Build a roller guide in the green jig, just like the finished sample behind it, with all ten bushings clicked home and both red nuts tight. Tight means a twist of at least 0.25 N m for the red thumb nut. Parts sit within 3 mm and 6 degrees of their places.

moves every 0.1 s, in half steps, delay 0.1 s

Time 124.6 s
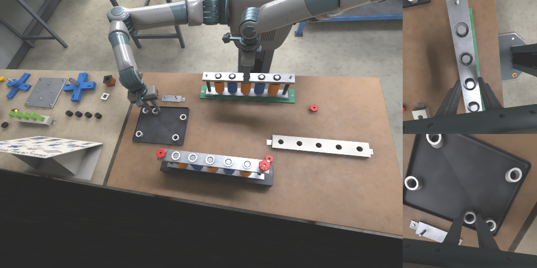C566 R403703371499600500400499491031e383631453 L521674385500600500517500599044e600577374

R542444504502488499500 L504500502
R578444506503478500500e514466473 L503498500
R607442508504472499500e518458465 L503492500
R630440510504466499500e523452455 L503478500
R641440511504464499500e528450446 L509464498
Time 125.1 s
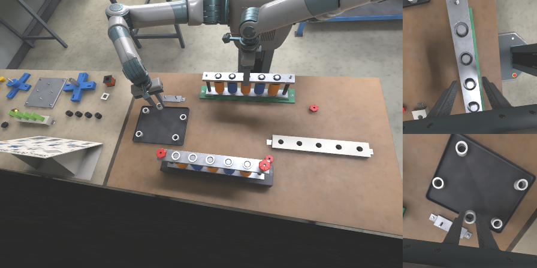C566 R415692371499600501402500479031e384626451 L521674385500600500517500599064e600578374

R645442513503464497500e533448442 L524458488
R647444512505464496500e539444437 L542458473
R648444513505464496500e545442432 L570462453e584506498
R649446512505462496500e551440427 L593470437e606514496
R649448512505462496500e557442425 L611478424e619524493
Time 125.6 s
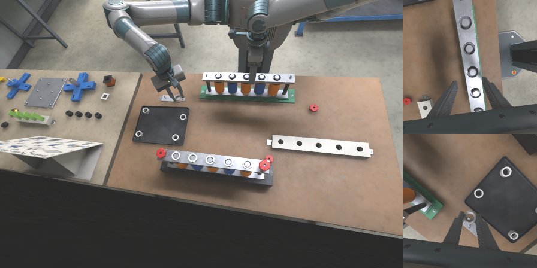C566 R446680373500600504412501453031e393613437 L530666379500600500517500599064e612577375

R651450513505462496500e565442421 L617488419500500500500e621534493
R651452513505464496500e570444419 L619498418e620540495
R651454513505464496500e578444418 L619504418e614544497
R652456512503464495500e585446417 L619510418e609548501
R652460512503462495500e590450418 L619514418e606552503
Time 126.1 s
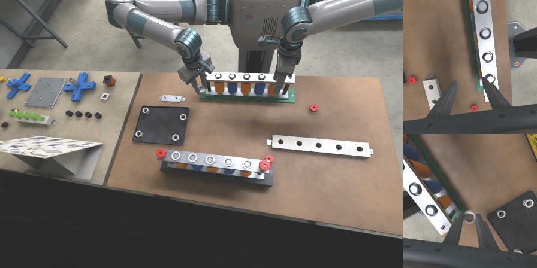C566 R475671375500600507427504432031e407601421 L552666362499600500517500599064e636585374

R652462512503462495500e596454418 L620518417e600554506
R652466512503464495500e605458419 L618522416e593556506
R655470512503464495500e609464421 L617526419e587556509
R654474514503464495500e614470422 L616528420e579558511
R654480514503464495500e620478425 L611530421e571554511
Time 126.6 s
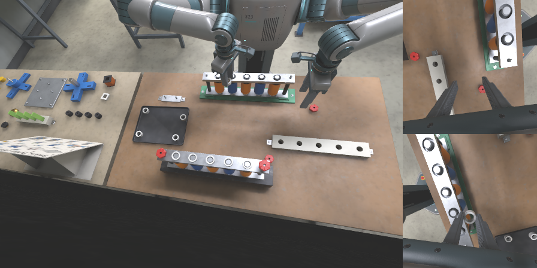C566 R502665377500600509444507417031e423593409 L574669347499600500517500599064e652593376

R654484514505464493500e622484428 L605532426e563552510
R654492514505462493500e626490430 L587528439e548542507
R654498514503464495500 L567522453e535532505
R648508513502464493500 L541514474e520520502
R639518512502466493500 L521506488e508512501
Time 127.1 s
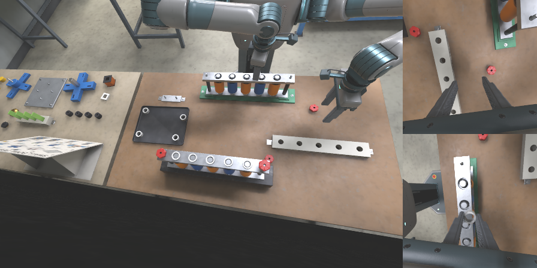C566 R533663379500599512467511406031e448589395 L592675334499600500517500599064e664603378

R613526511502472493500 L506500498500500500500e502504499
R583528510501478494500
R549520506
hold
hold
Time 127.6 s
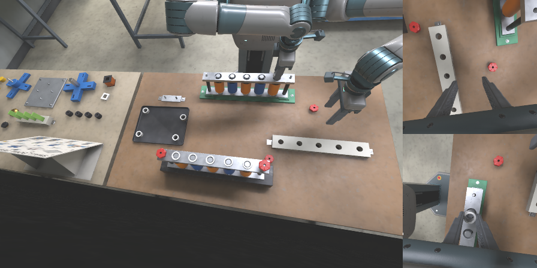C566 R552667380501599513483513402031e467591386 L594676333499600500517500599064e666604378

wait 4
R497498503 L497498503
R495500504 L494498502
hold
hold
R497498503
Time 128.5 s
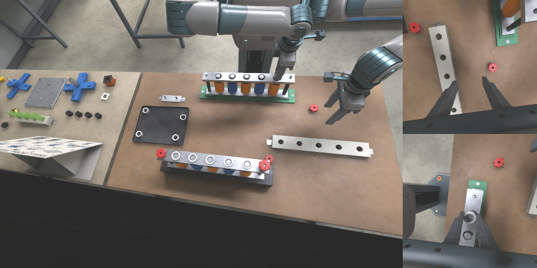C566 R553668381502599513483513402031e468592386 L593676333499600500517500599064e666604378

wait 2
R497504500500498500500
R496510498502498499500
R496512498
R496510498
R496508498
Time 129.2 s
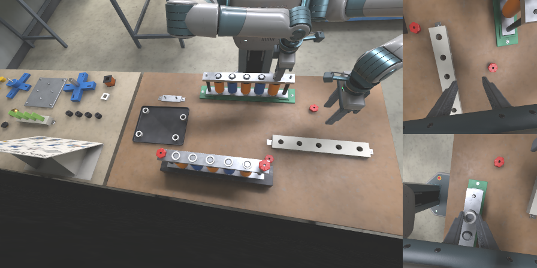C566 R552669380502599513484514402031e467593385 L593676333499600500517500599064e665604378

hold
R497502497497500500500
R497502497494500502500
R496504498488500502500
R497504500481500502500
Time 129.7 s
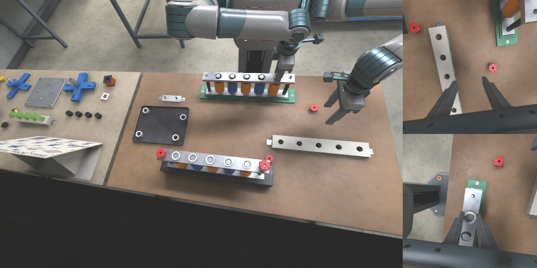C566 R552670380502599513484513402031e467594385 L593676333499600500517500599064e665604378

R496506501478500502500
R497508503480500504500
R497506503485500504500
R497504503491500502510
R497502503496500501507
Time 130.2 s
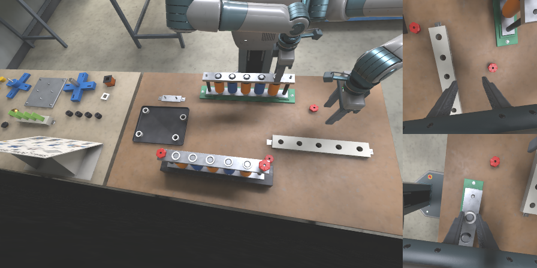C566 R552671380501600502484502401031e468589388 L593676333499600500517500599064e665604378

R498498504
hold
R501492504
R500478503
R498466501
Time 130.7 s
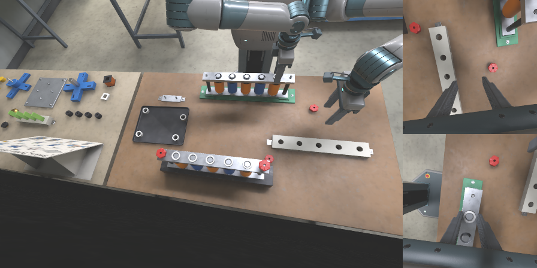C566 R552671380500600500484500401038e469588388 L593676333499600500517500599064e665604378

R497468503
R498482504500500500484
R498498504
R498510501
R498518501
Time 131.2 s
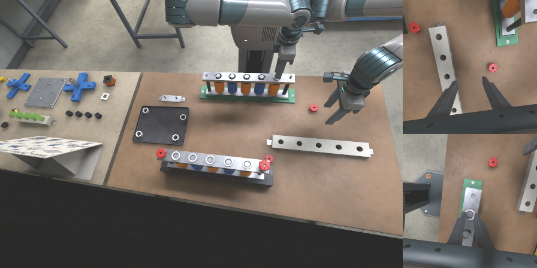C566 R552667380500600500484500401022e469587389 L593676333499600500517500599064e665604378

R498524501
R500528503
R500530503
R500528503
hold
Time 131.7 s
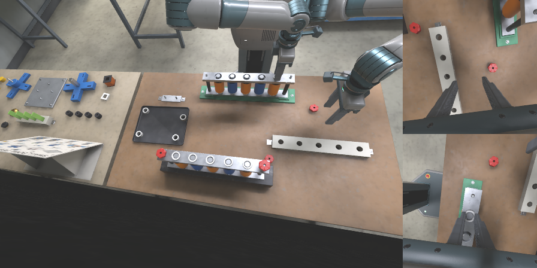C566 R552670380500600500484500401022e469588388 L593676333499600500517500599064e665604378

R500510503
R498496504
R498492504
hold
L498494504
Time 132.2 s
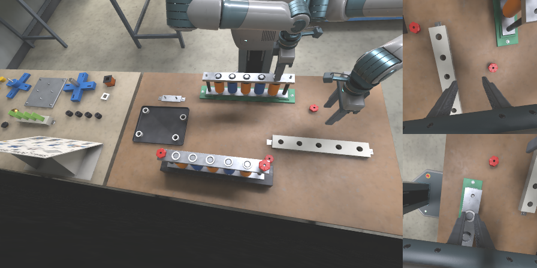C566 R552670380500600500484500401022e469589388 L593676333499600501517500599064e666604378

hold
R498496501
hold
hold
hold
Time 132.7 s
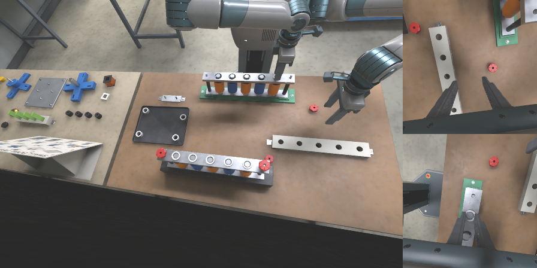C566 R552669380500600500484500401022e469588388 L593676333499600500517500599064e666604378

R482488491 L499490508500484500500
R463478476e466500509 L499484514500468500500
R427476459 L499490521499456498500
R397482447500502500521 L500502528499450498500
R373494444 L501512530499448498500
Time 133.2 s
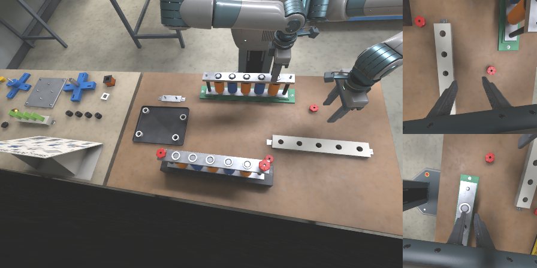C566 R545667376500600500484500401022e464588390 L593675335499600500501500600064e666603379

R360506447 L501520530500448500500e509494511
R354518454 L501522530500448500500
R350526463e380544534 L503524532500448500500
R351534470e381546541 L503524532500448500500
R350538475e385550546 L503526532500448500488
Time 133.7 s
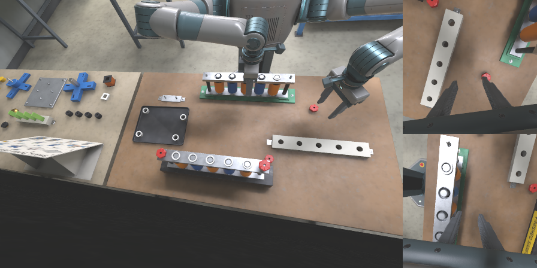C566 R518669365501600500483500401043e441595394 L594679341500600499465500594064e668601382

R350544481e387556549 L501526530500448500500
R350546484e391558553 L500526528500448500500e507510499
R351548488e398560558 L500526528500448500500e511522494
R352552490e403560562 L500526528500448500500
R354552493e408562565 L503528529500448500500
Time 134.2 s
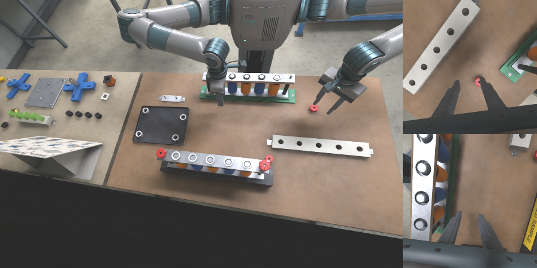C566 R486679361501600500484500401043e414608407 L594685347500600499432500573052e670603383

R353554494e415562567 L503526529500448500500
R354556496e422562569 L503528529500448500500e511524494
R354558496e429558568 L503528529500448500500e512530493
R358558495e440554565 L502528527501448502500
R368556494 L503528526500448500500
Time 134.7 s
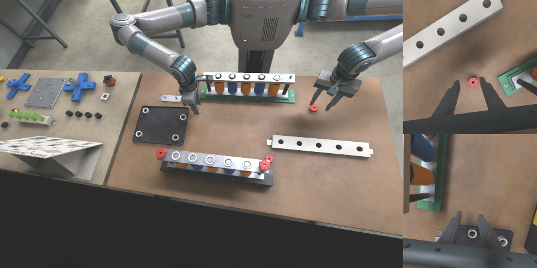C566 R460689360501600500483500401043e400618418 L595690351500600499412500547052e672606383

R390550495 L502528524500448500500
R418544495 L502530524500448500500
R451528497 L502532519500450500500e504518492
R476514499 L503532516500452500500e505528488
L503524510500466500500e504526489
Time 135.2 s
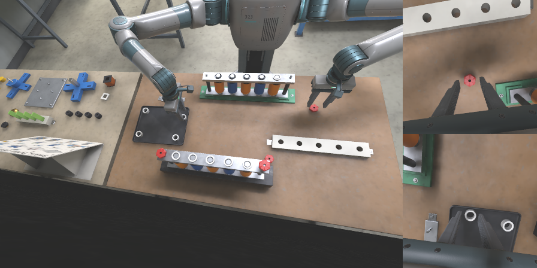C566 R441699358500600500483500401043e392627428 L595697356500600499401500510052e673609382

L502512506500480500500
hold
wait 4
L501500502
R503498500 L503500500
hold
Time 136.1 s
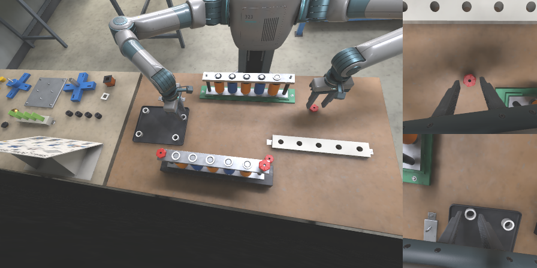C566 R441699358500600500483500401043e392627428 L595699356500600500400500502052e674611381

hold
hold
R501498502
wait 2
R501510502
R501520502
R501528502
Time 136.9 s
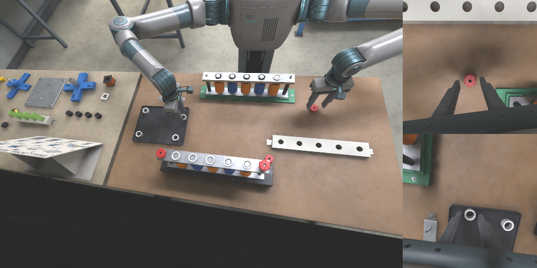C566 R441700358500600500483500401043e392627427 L595699356500600500400500502052e674612381

R501528502
R501520502
hold
hold
hold
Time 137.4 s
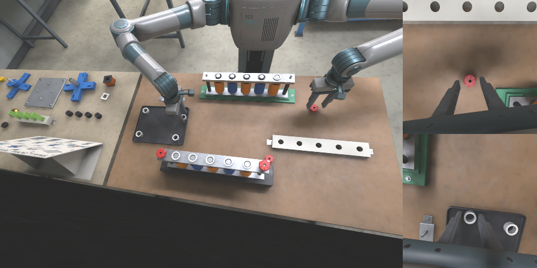C566 R441704358500600500483500401043e392629427 L595699356500600500400500502052e674612381

R501498502500500500460
R501498502500500500460
R501498502500500500465
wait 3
R498494501
R498478501
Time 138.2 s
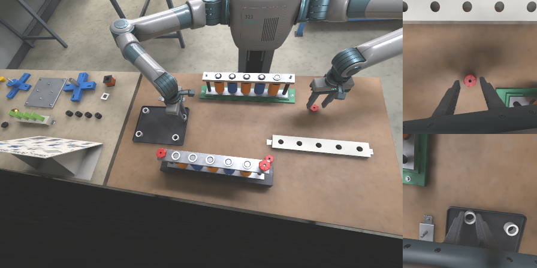C566 R441704358500600500483500401030e392629427 L595699356500600500400500502052e674612381

R504458502
R519444505
R540438508502500499500e519464482
R573434513504500499500e532452466
R602430514
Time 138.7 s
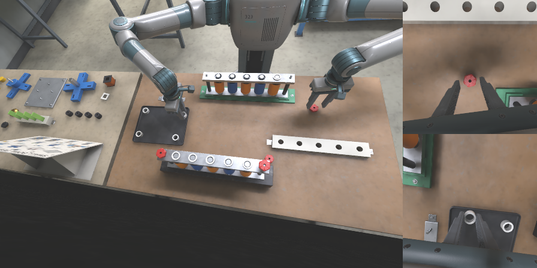C566 R445696358500600500483500401030e394624426 L595699356500600500400500502052e674611381

R624428515506500501500
R634428514507500499500
R639432515
R640436517506500498500e578442431
R642438518506500498500e585440433
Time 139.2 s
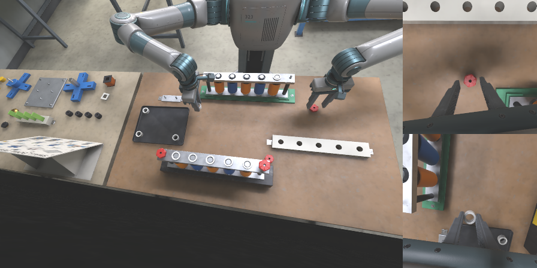C566 R466683361500600504483504401030e403615416 L595699356500600500400500502052e674612381

R641440521506500498500e590440436
R643444522506500498500e594444438
R644446527506500498500
R643452532506500498500
R643456538506500498500
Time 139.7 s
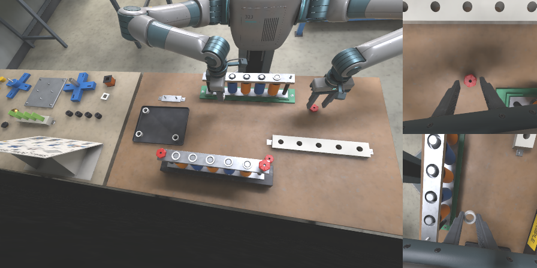C566 R494672364501600508483508402030e421603403 L595699356500600500400500502052e674612381

R642464547506500498500e602456455
R639470556506500498500e603458462
R634482566e600464467
R622494570505500496500e591472472
R596508566505500496500
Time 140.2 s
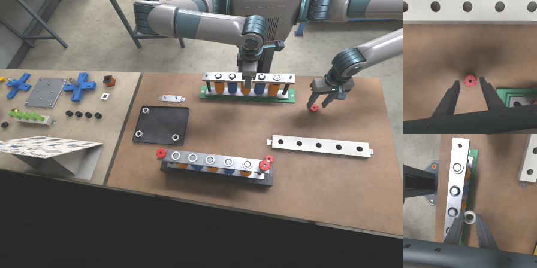C566 R523665373501599511483511402030e442594394 L596699356500600500400500502052e674611381

R567516553
R538514536503500497500
hold
hold
hold
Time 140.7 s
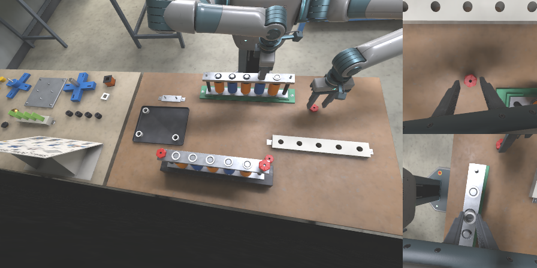C566 R536667382502599514483514402030e452591391 L596699356500600500400500502052e674611381

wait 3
R497500503
hold
hold
R497508503
R497514503
R497516503
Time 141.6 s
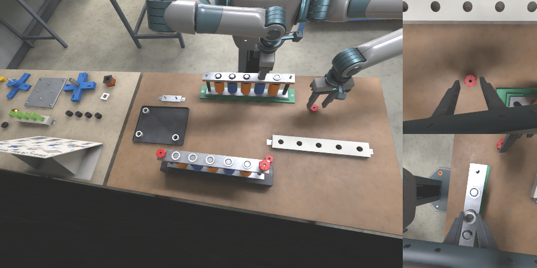C566 R536668383502599514484514402030e452591391 L596699356500600500400500502052e674611381

R498512501
R498506501
R497504500
R496504498498500501500
R497504497494500502500
R497506500487500503500
